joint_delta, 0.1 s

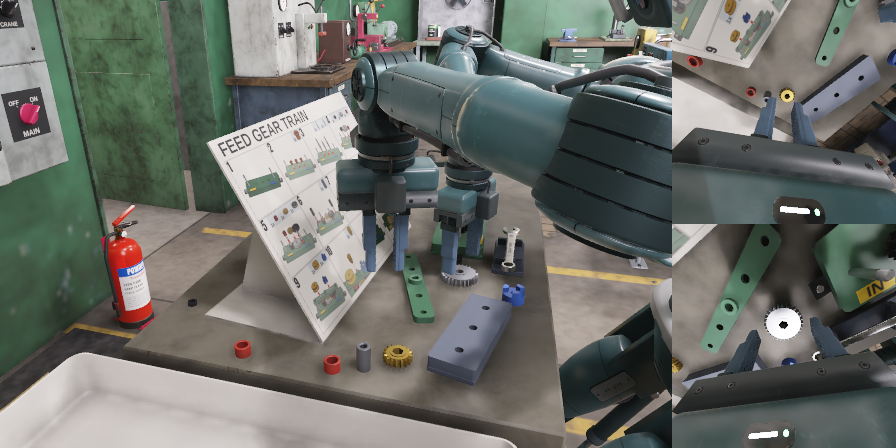R joints 108 5 -101 112 -77 75 -55, 301 51 901, 0 0 -100, -38 -93 0, 70. L joints 126 61 -112 118 -71 91 -16, 379 260 988, 0 0 -100, -94 -35 0, 22. Torso joints 316. Base. Camera 260 812 1274, 29 -88 -39, -95 -30 -2

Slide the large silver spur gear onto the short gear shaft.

R498500498500497498501500 B500500500
